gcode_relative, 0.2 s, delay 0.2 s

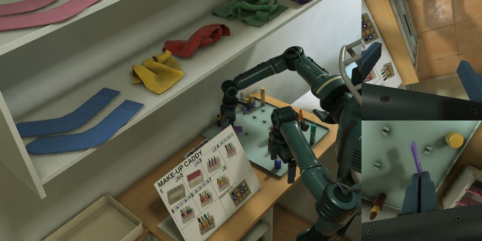R 321 -579 94, 0 -1 -100, 42 91 -1, 2. L 351 -33 330, 0 0 -100, 0 100 0, 110. Base. Camera 856 904 1362, -16 -78 -61, -95 28 -12

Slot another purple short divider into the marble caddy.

T1 G91 G1 X31.2 Y11.2 Z2.6 A0.1 B0.0 C-8.3 S0.0
